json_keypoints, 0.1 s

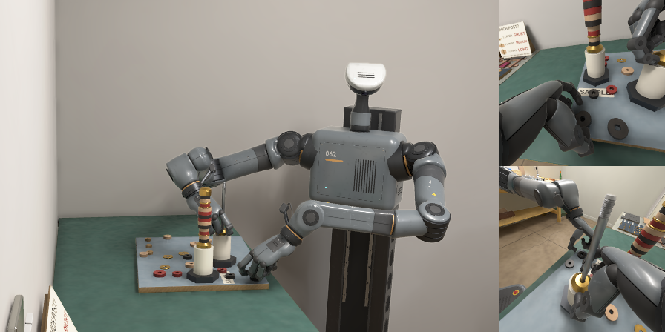R 519 -257 106, -36 22 -90, 64 76 -7, 26, tips 17 17 108, 26 74 109, 6 45 64, -14 43 57. L 590 -116 30, -25 -35 -90, -89 45 7, 28, tips 17 -16 108, 27 -77 109, 6 -44 75, -13 -40 67. Camera 2174 550 648, -90 -40 -18, -41 91 4
{"right": {"points": [562.9, -284.4, 214.0, 504.5, -274.9, 107.2, 533.9, -240.0, 104.0], "thumb": [16.9, 17.1, 108.1], "index": [26.5, 74.1, 109.4], "middle": [5.6, 44.8, 64.2], "ring": [-13.6, 42.9, 57.1]}, "left": {"points": [619.9, -74.2, 138.9, 569.1, -105.3, 32.0, 611.5, -126.8, 28.7], "thumb": [17.2, -16.1, 107.9], "index": [26.7, -76.6, 109.0], "middle": [5.6, -43.8, 75.1], "ring": [-13.1, -40.2, 66.6]}}

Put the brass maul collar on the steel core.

{"right": {"points": [568.1, -287.5, 219.8, 508.5, -279.4, 113.1, 540.3, -241.7, 109.7], "thumb": [16.9, 15.3, 107.1], "index": [26.3, 77.8, 108.7], "middle": [5.6, 45.1, 69.4], "ring": [-13.6, 42.5, 61.4]}, "left": {"points": [620.0, -74.1, 138.9, 569.1, -105.2, 32.0, 611.6, -126.8, 28.7], "thumb": [17.4, -15.4, 108.0], "index": [26.3, -76.4, 108.9], "middle": [5.6, -43.9, 75.4], "ring": [-13.1, -40.2, 66.7]}}
